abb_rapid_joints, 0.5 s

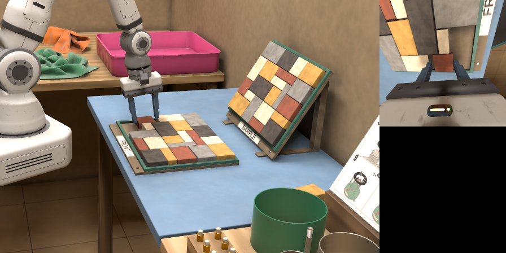R joints 13 19 140 -6 13 -72, 417 -86 39, 13 -6 -99, -90 41 -15, 54. Torso joints 423. Camera -619 -1353 661, 64 67 -37, 73 -68 5
MoveAbsJ [12.7,18.6,139.8,-6.4,13.4,-72.4], vmax, fine, tool0;
g_MoveTo 54.2;
Set_torso [422.9];

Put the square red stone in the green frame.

MoveAbsJ [13.2,19.5,138.3,-4.5,13.6,-74.7], vmax, fine, tool0;
g_MoveTo 54.1;
